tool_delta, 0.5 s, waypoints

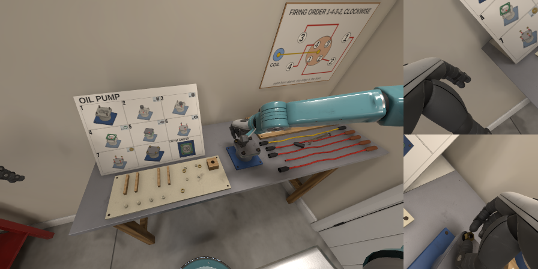R 148 419 386, 1 100 -1, -36 1 93, 8, tips 17 30 107, 18 64 108, 7 44 74. L -473 329 116, 0 100 0, 25 0 -97, 96, tips 15 12 123, 21 -106 124, 4 -106 125. Base. Head -14 44. Camera 480, 0 70 71, 100 0 0

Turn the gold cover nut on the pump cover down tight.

R500503500499500422501t500500500i500500500m500500500 L500500500
